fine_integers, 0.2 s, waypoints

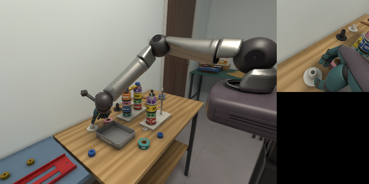R 676 219 866, 44 24 -87, 47 -88 0, 38, tips 15 21 124, 24 73 125, 6 73 125, -10 40 66, -21 39 60. Base. Camera 61 599 1283, 59 -73 -35, -78 -63 0
67608,21865,86604,-28289,-7039,-7590,3764,1486,2053,12420,2353,7338,12506,637,7296,12503,-992,4020,6610,-2102,3940,5955,0,0,0

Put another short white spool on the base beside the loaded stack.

69124,22542,84291,-28277,-7025,-7604,2832,1486,2553,12420,2353,6938,12506,637,6796,12503,-930,4022,6617,-2139,3901,5899,1,-4,0
